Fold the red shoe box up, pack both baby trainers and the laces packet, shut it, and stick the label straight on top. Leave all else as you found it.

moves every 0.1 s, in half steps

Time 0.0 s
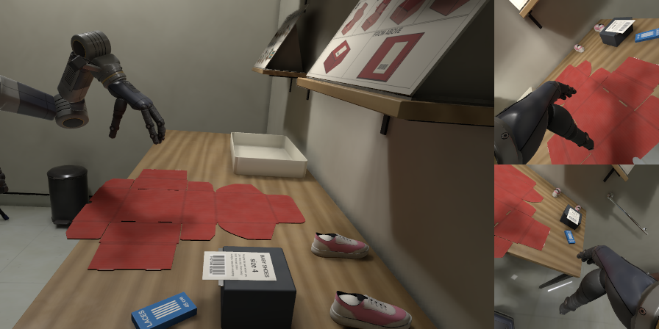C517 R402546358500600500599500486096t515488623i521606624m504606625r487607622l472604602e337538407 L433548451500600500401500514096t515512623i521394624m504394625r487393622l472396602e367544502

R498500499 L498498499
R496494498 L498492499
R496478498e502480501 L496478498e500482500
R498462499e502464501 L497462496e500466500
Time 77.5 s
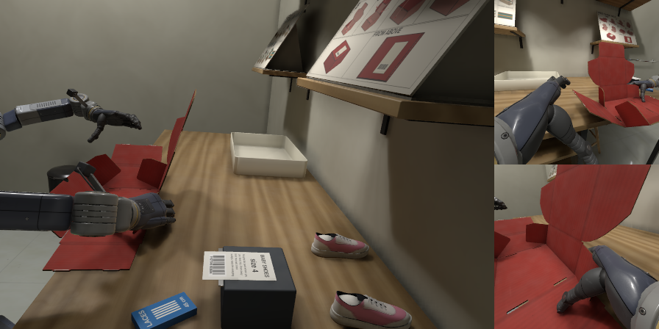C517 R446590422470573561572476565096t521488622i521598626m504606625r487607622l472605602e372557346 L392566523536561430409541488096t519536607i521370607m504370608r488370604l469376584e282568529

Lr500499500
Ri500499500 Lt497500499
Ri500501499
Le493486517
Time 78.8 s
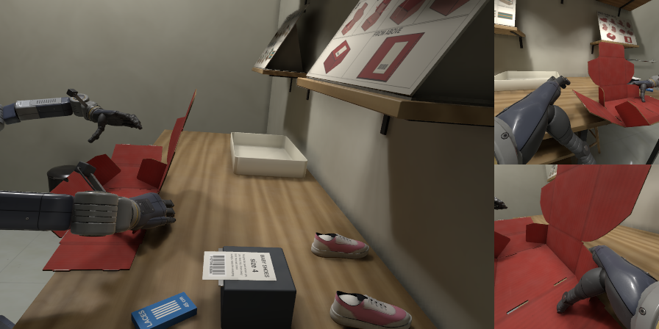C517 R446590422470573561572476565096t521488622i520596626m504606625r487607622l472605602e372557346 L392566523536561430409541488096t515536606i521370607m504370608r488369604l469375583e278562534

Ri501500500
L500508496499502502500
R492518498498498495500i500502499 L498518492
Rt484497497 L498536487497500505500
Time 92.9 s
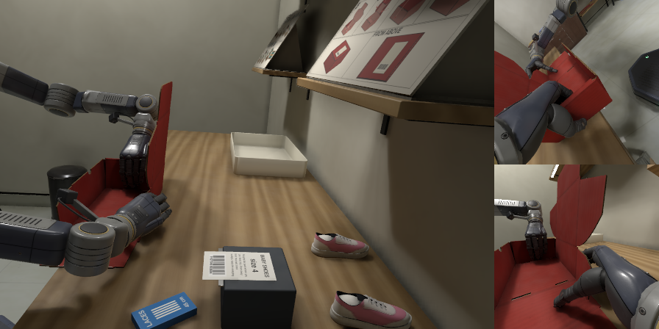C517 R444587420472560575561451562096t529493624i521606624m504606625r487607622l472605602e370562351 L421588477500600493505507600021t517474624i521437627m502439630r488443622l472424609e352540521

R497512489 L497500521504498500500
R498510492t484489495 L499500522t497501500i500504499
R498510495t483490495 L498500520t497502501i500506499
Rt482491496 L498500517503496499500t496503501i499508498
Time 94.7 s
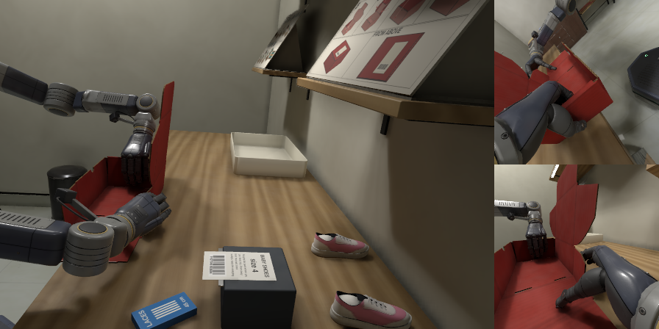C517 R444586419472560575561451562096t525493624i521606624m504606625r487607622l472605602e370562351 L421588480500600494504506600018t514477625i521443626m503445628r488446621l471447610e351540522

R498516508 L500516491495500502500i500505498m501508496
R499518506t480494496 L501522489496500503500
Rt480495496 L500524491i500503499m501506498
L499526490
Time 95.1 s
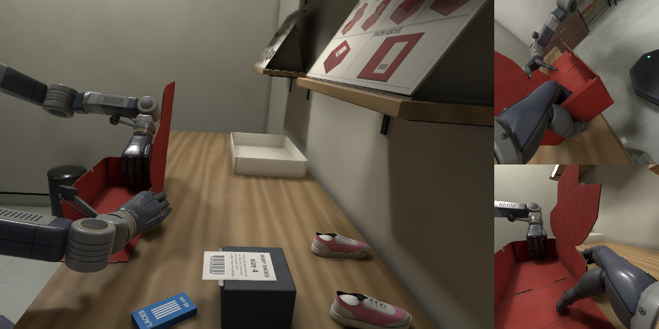C517 R443586420471560574561452563096t523490623i521606624m504606625r487607622l472605602e370561351 L421589479500600492503508600019t515480625i521445625m504447626r488446621l473451609e351541521

L498526492
L499524493
L499524493t501482497i500504499m500507497
hold
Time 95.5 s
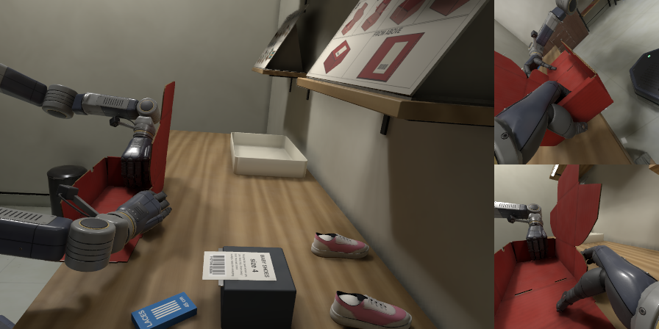C517 R443586420471560574561452563096t522490623i521606624m504606625r487607622l472605602e370561351 L421591479500600492504508600020t515482625i521445625m504447627r488446621l473451609e351541520

hold
hold
Rt481496497
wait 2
L499520493t501483497m501505498
Rt482496496 L499518493t500492499i500501500m500502499
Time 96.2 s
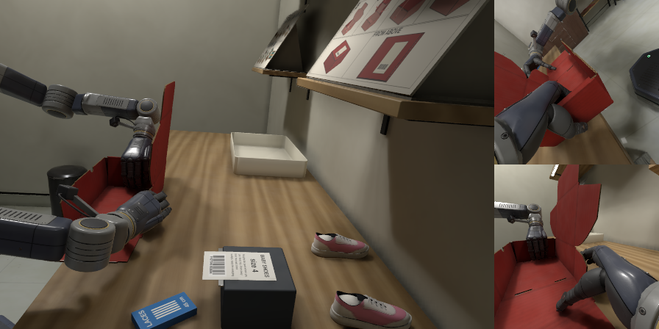C517 R443586420471560574561452563096t522490623i521606624m504606625r487607622l472605602e370561351 L421591479500600492504508600020t515482625i521446625m504448626r488446621l473451609e351541520

L500512491t500501500i500499500m500499500
Rt484496496 L499506490t500501500i500498500m500498500r500498500l500498500e502498501
Rt480496496e496504500 L500500488500500500500t500502500i500497500m500497500r500496500l500496500
L500494488t500502500i500495500m500496500r500495500l499495500
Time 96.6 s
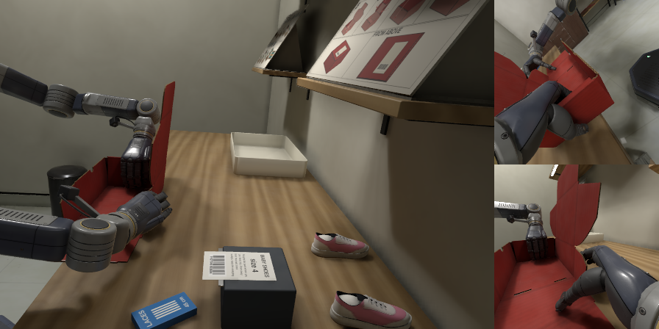C517 R444586420471560574561452563096t524489623i521606624m504606625r487607622l472605602e371561350 L421591478500600492503508600026t515486625i521444625m504446626r488444621l473449609e351541521

Rt483496497 L500488488502500501500t500503499i500488500m500486500r500487500l500486500
Rt484497497 L500486488t500499499i500489501m500486500r500487500l500481500
Rt486497497 L500490491t500495499i500492501m500488500
Rt487496497 L501492494t500492499i500496500l500491500
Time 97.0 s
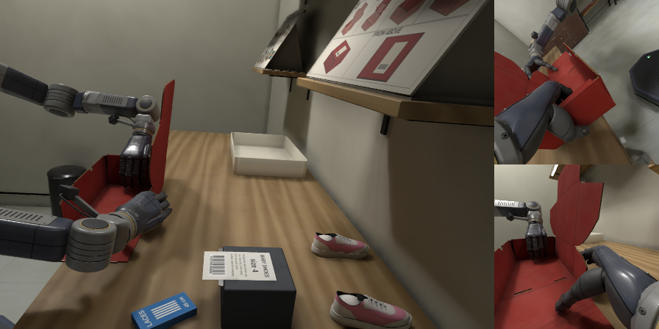C517 R444586420471561574561452563096t524489623i521606624m504606625r487607622l472605602e371561350 L421589477500600493503507600042t515489624i521432625m504432626r488431621l472431609e351540521

Rt487496497 Lt499491499m500498500
R494518503 L499496493t499490499
Lt499489499i499502500m500502499r500502500l500502500
Lt501477497i499509498m500506498r500506500l500506500
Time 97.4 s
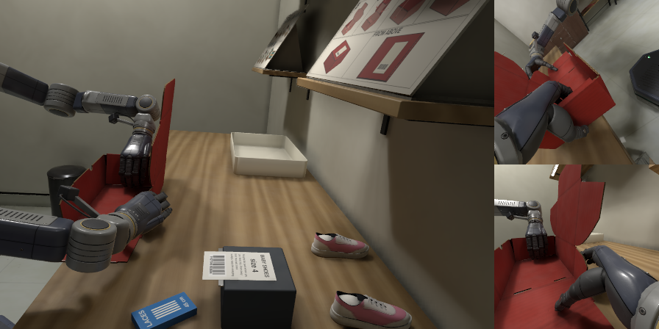C517 R444586420471561574561452563096t525489622i521606624m504606625r487607622l472605602e370561350 L421588477500600493503507600043t515488624i521430625m504430626r488430621l472428609e351540521

Lt499485500i500507500m500506500r500507500l500496500
Lt501475499i501509500m500509501r499509501
Rt487496498 Lt500473498i501507501m500509501r500510500
Lt501468495m500508500
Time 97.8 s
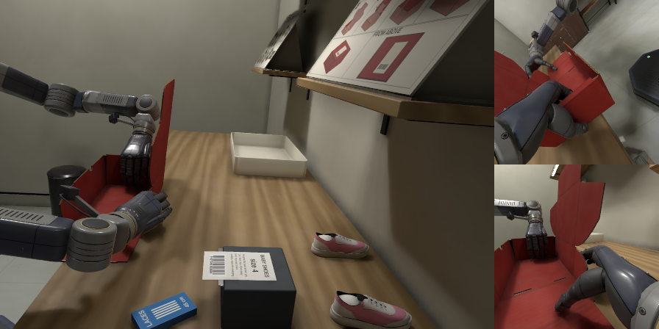C517 R444586420471561574561452563096t525488622i521606624m504606625r487607622l472605602e371561350 L421588478499600494503507600029t516483626i522438626m504439626r487441622l472425609e351540522

Rt487496498 Lt502461490i500505500m500508499
L501496487498502499500t502463486i500504499m501510497
Lt501469487i500505499m501511496r500502500
hold
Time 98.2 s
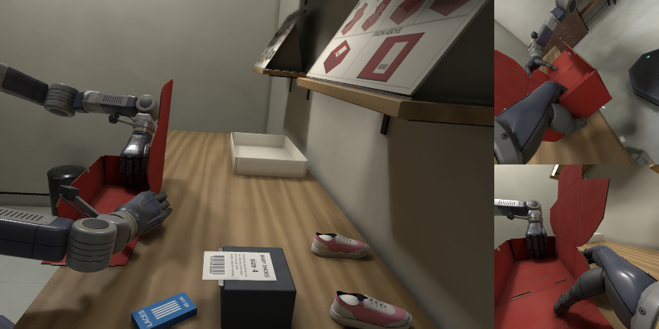C517 R444586420471561574561452563096t527486622i521606624m504606625r487607622l472605602e371561350 L421588478500600493504507600018t517473625i522439626m504442627r487443622l472424609e351540521

Lt495502499m500503498
Lt494503499m500504497r500503499
Lt494503499m500505496r501503498
Lm500505495r500501499
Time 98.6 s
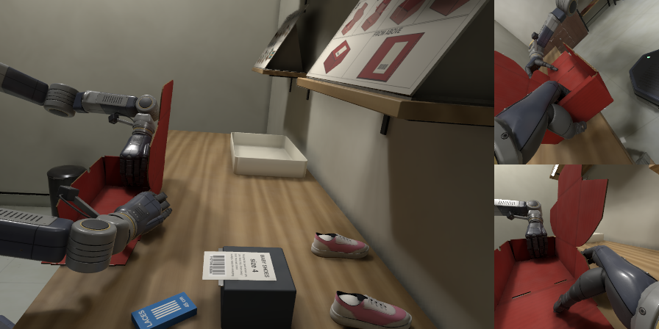C517 R444586420471561574561452563096t527487622i521606624m504606625r487607622l472605602e370561350 L421588477500600493504507600021t514479625i522443626m504445625r487446621l472424609e351540521

Lt497494499m500503497r500499500
Lt499489499m500501500
Lt501485499m501498504r500499501
Rt485497498 Lt502481498
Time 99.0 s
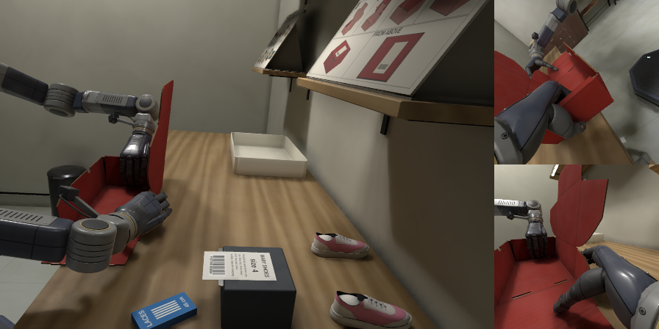C517 R444586420471561574561452563096t527486622i521606624m504606625r487607622l472605602e371561350 L421588477500600493504507600019t513478625i522443626m504445625r488445621l472424609e351540521

R495518502 L500500500t502480498m501498504
R496518500 L499500502t503480497m500498502
R495518497 L498500504502500501500
R497516494 L497500505
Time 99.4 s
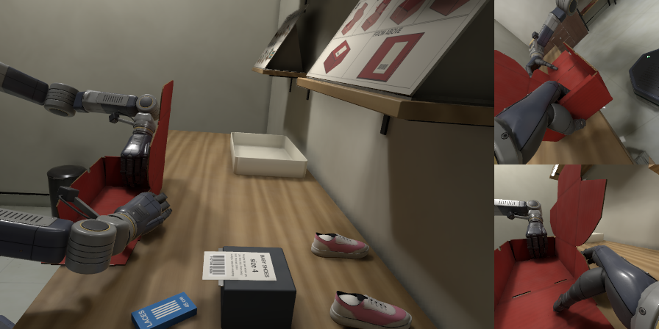C517 R444586420471561574561452563096t527487622i521606624m504606625r487607622l472605602e371561350 L421588478500600493503507600019t513474626i522440627m505441628r487444622l472424609e351540521

R496516491 L497500510503500499500t500501497m499504496
R496514491t484494497 L497500514t500504496r500504498
R499514490 L498500517504500500500t500507495r501506497
R499512490t483490496 L498500520m500504498r501508496
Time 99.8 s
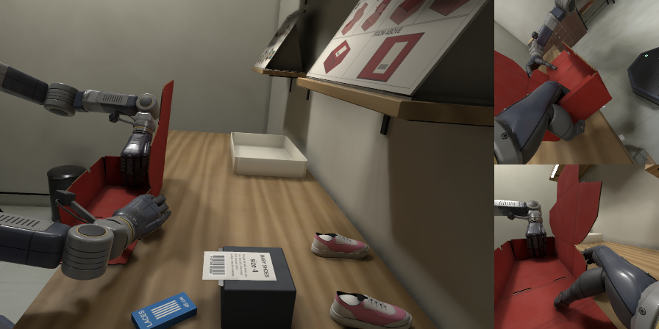C517 R444587418472560575561451562096t529494624i521606624m504606625r487607622l472605602e370561349 L421588479500600495504505600023t514478621i522439627m503441626r487444622l472424609e351540522

R498512492t483488495 L497500521t500500501m500503499r502509496
Rt483487495 L497500521t500497503r502509496
R497512496t483486494 Lt500496503m500503498r501510496
hold
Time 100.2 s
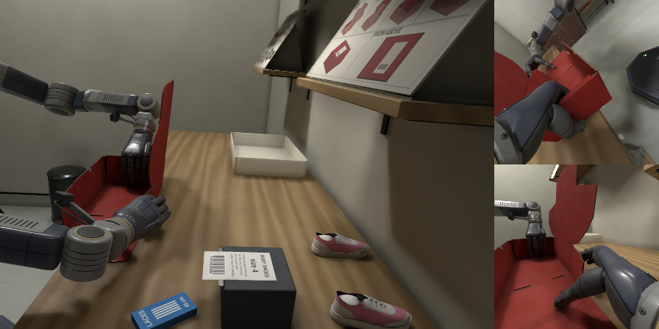C517 R444587417472560575561451562096t529494625i521606624m504606625r487607622l472605602e370561349 L421588481500600495504505600020t514476624i522440626m503442626r488446621l472424609e351539522

R499500502500500500500 L499500502500500500500i499505499m499502498
Lr501508497
Li500503499m500503497r501505498
R497506496t487491496 Lt501497500r501503498
Rt487492496 Lt501496500i500503499r501501499
Lt502494500r501499499
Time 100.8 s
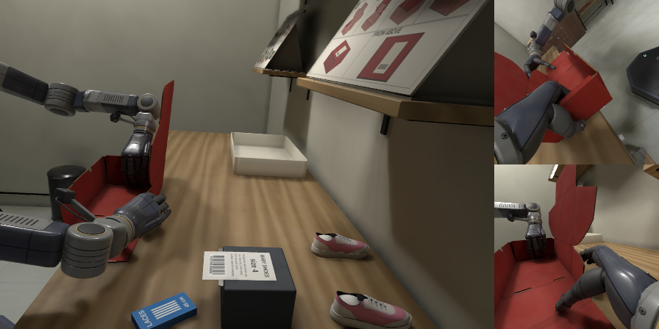C517 R444586418471559575562451562096t524489623i521606624m504606625r487607622l472605602e369561349 L421588481500600495505505600018t514476624i522441626m502444623r488447621l472424609e351539522

R499514493500500496500t488492496 L498498508503498499500m500501500r501498500
R499524490499498493500 L496498511503496499500r501498500
R497526489499498493500 L497498514r500499501
L497500514502498501500t501500499r499501501
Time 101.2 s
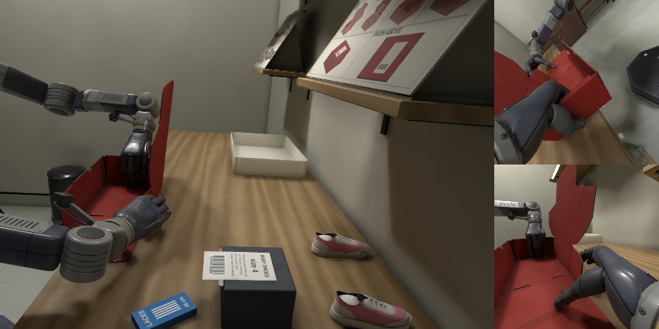C517 R444587416472560575561450562096t529494625i521606624m504606625r487607622l472605602e370561349 L420588481500600496504504600017t515473625i522439627m502441624r488443622l472424609e350540523

Rt484487495 Lt501503500r498504500
L499500511
Lt500502500r501504498
Rt481485494 Lr502505497
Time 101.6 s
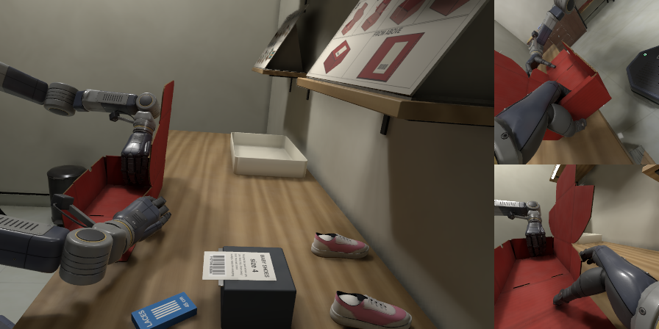C517 R444587416472560575561450562095t531496625i521606624m504606625r487607622l472605602e370561349 L420588482500600496504504600020t516475624i522438627m502441625r486443623l472424609e350540523

Rt482485494 Lr503506496
Rt483485494 Lr502507495
Lr501509495
R499498502500500500500 L499500502500500500500r500510495
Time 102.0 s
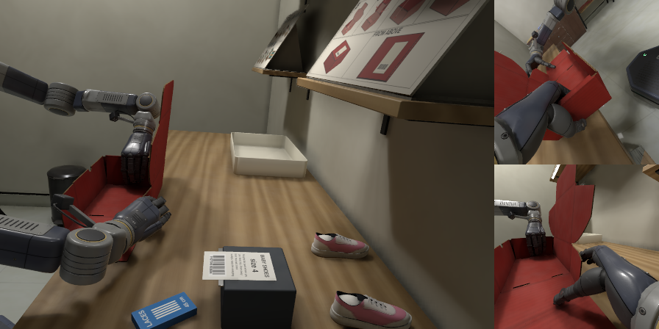C517 R444587416472560575561450562095t531496625i521606624m504606625r487607622l472605602e370561350 L420588482500600496504504600020t516475624i522439627m502441624r489444621l472424609e350540523

Rt482486494 Lr500510496
Rt482489495 Lr500509498
R497506496t484493496 Lm500502498r500506500
Lm500502499r500504501
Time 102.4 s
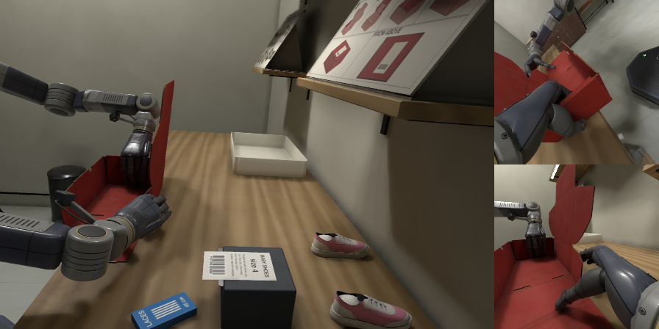C517 R444586417471559575561451562096t525491623i521606624m504606625r487607622l472605602e370561350 L420588481500600495504505600018t515476624i522442626m502444623r487448621l472424609e350540523

Rt484494496 Lm500501499r501502501
Rt483493496 L499500506r501500500
Lr502498498
R501508494 L499500506r502493499
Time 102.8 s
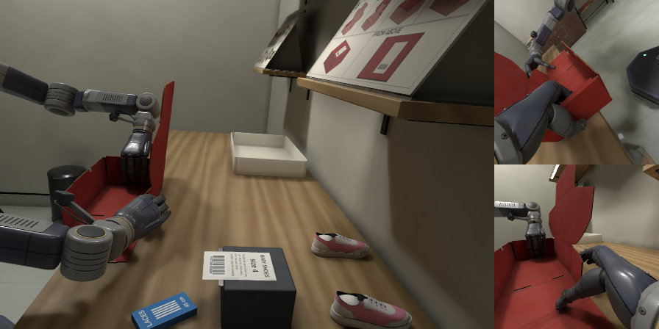C517 R444586417472559575561451562096t525491623i521606624m504606625r487607622l472605602e370561350 L420588481500600495504505600018t515475624i522442626m502444623r487446623l472424609e350540523

R499514493500500496500t482493496 L499500511r502492499
R497522494499500493500 L499500513503498499500r500497499
Rt481492496 Lr499502500
L500500509i499506498r499504500
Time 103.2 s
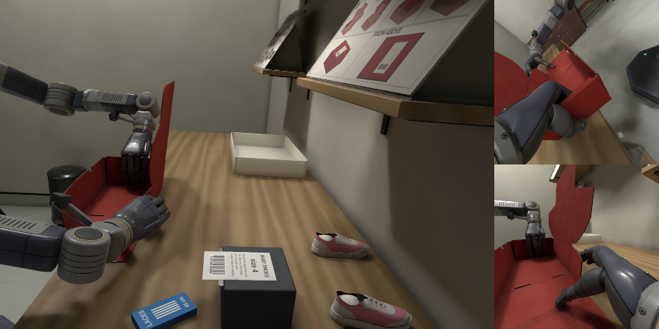C517 R444587416473560575561450561096t527495624i521606624m504606625r487607622l472605602e369562349 L420588482501600496503504600020t516475624i523439627m502441624r488442621l472424609e350540523

R498520499
Lr500504500
Rt479490495 Lr500505500
Rt475491495 Lr500506500
Lr500507498
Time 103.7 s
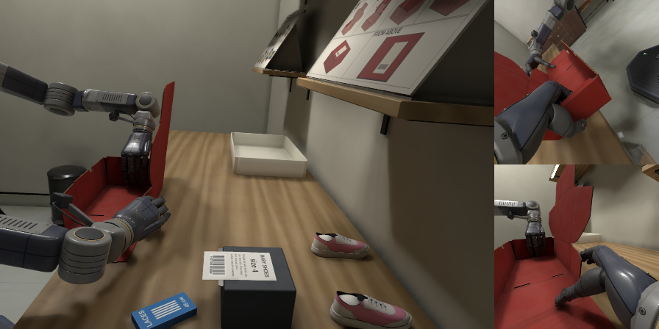C517 R444587416472560575561451562096t527495625i521606624m504606625r487607622l472605602e370561349 L420587482501600496504504600020t516475624i522440627m502442623r487445623l472424609e350540523

Rt474491495 Lm500503498r500507497
Lm500503497r501507495
Rt477490494 Lr502505496
Rt474490494 Li500505499r503504496
hold
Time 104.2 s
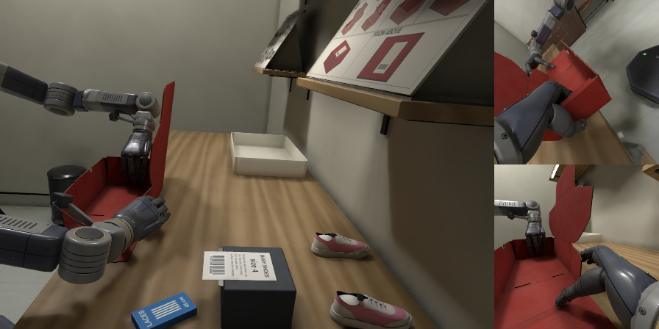C517 R444587416472560575561451562095t527496625i521606624m504606625r487607622l472605602e370561349 L420588482501600496504504600019t516475624i522440627m501443622r488445621l472424609e350540523

hold
Rt474491494 Lt499498500i499504499m501502499r500502499l501501500
R499520502 L500502509t499494500m503494504r499497501l501505500
R497520505 L500504504499498502500t500494500
R497520510 L501506498497498501500t500494500l500504500
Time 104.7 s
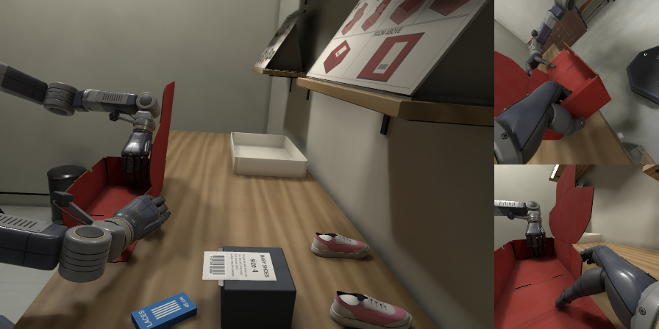C517 R444587416472560575561451562096t526494625i521606624m504606625r487607622l472605602e370561349 L420588482500600496503504600018t515471624i522439627m504438625r488443621l473428609e350539523

R498522512t473493494 L499508493496500500500t500498500i499506498m501500500l500507500
R496524516t478493495 L500510488496500500500t501493498i499508497m500502499l500515500
R496524516t480495496 L501512487495500502500t501488497m500503499l500514500
R494526515t482496496 L502516488t501488497i500504499
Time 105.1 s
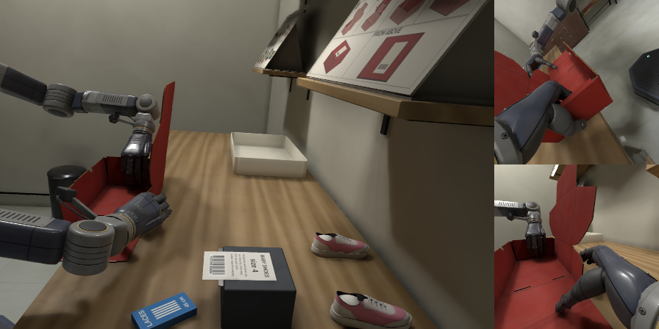C517 R444586418471561574561452563096t523488623i521606624m504606625r487607622l472605602e371561350 L420588481500600493503507600019t515475625i521444625m504439625r488442621l472442610e350541522

R494528515t484498497 L502518488
Rt485499498 L501520487t500486497
Rt487499498 L500520488
Rt488499498 L500520488
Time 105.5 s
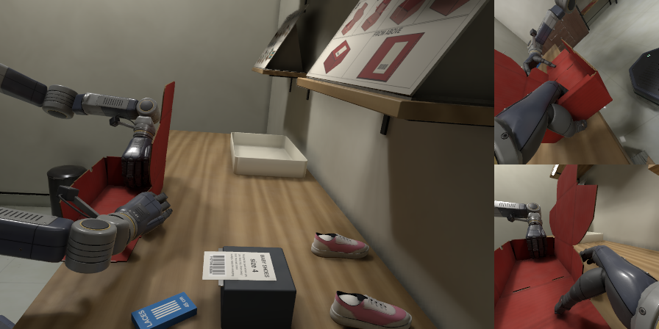C517 R444586419471562573561452564096t524485621i521606624m504606625r487607622l472605602e371560350 L421591480500600493502507600019t516477625i521445625m504440624r488442621l472445609e350542521

L500518488
Rt488499499 L500524488t500485497i500505499
L500526488
Rt488499499 L500530488
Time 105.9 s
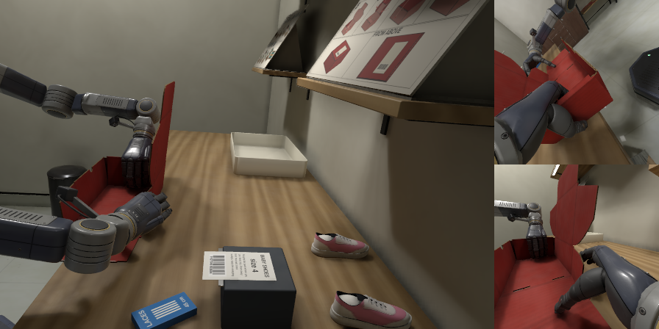C517 R444586418472562573560452564096t524486622i521606624m504606625r487607622l472605602e371560350 L421591480500600493502507600020t516478625i521446625m504440624r488442621l472445609e351541521

hold
hold
Lt500487498i499502499
L499526490t500496500i500501500
L499522490t500501500i500499500m500499500r500499500l500499500
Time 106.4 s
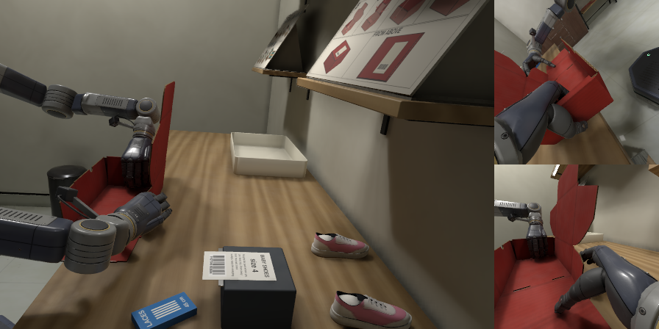C517 R444586418471562573560452564096t525486622i521606624m504606625r487607622l472605602e371560350 L421591479500600494503506600021t516480625i521448625m504440624r488442621l472445609e351541521

Rt488499499 L499516490t500502500i500497500m500497500r500497500l500497500
L499510490t500502500i500495500m500496500r500496500l500496500
L499502490t500502500i500495500m500495500r500495500l500495500
L499496490t499500500i500486501m500494501r500490500l500490500
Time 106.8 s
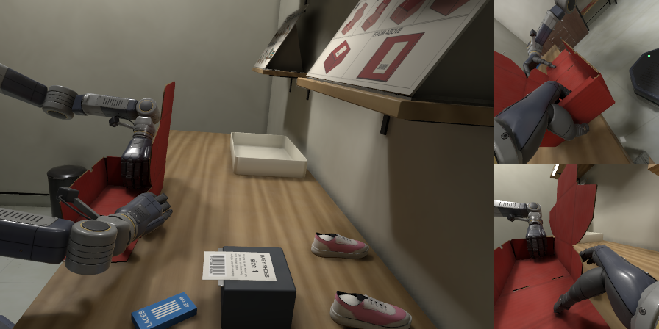C517 R445586418471562573560452564096t526486622i521606624m504606625r487607622l472605602e371560350 L421591478500600492503508600033t517486625i521442625m504435624r488437621l472439609e351542521

L499490490500500500500t498497499m500495500
L498486492t498494499i500491500m500496500l501491500
L499488493t498492499m500498500l500494500
L499490493t498490499
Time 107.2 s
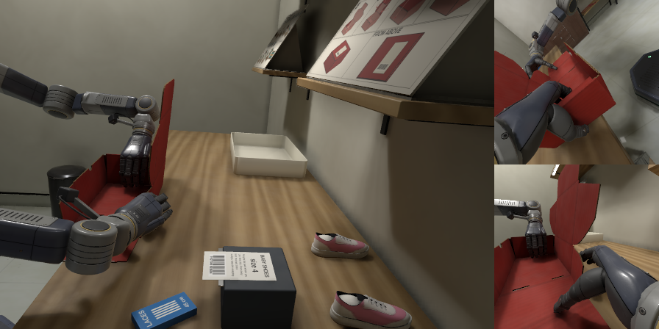C517 R445586418471562573560452564096t526486622i521606624m504606625r487607622l472605602e371560350 L421588478500600493503507600042t516487625i521430625m504430625r488430621l473429610e351541521

Lt498489499
L498496495t499488499i500502500r500502500l500502500
Rt487500499 Lt501477496i499509498m500503499r500505500l500505500
Lt502465492i499515496m500507498
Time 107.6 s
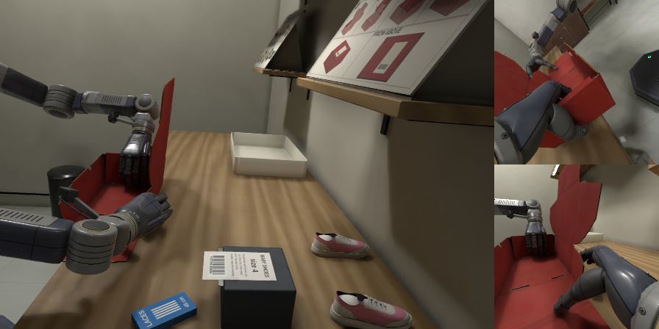C517 R445586418471562573560452564096t526486622i521606624m504606625r487607622l472605602e371560350 L421588478500600493502507600037t516485624i521434625m504432624r488433621l472431610e351541521

Lt503459488i499517495m500508498
L501498489500502500500t502463489i500509497
Rt487502500 L502498485t500472493i500501500m500502500r500503500l500502500
Lt500482496i500497501m500498501
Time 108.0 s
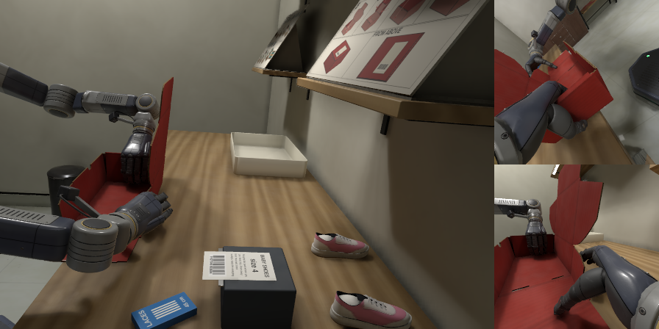C517 R444586419471562573560452564096t525484621i521606624m504606625r487607622l472605602e371560350 L421588480500600494502506600022t517478624i520443622m504438623r488436621l472434610e351541522

Lt499498501i500495499m500507502r500507500l500490500
Rt488503500 Lt499494500i500493499r500508500
Rt487503500 Lt499488500i500492499m500506501r500507500
Rt487502500 Lt499478497i500497500m500503500
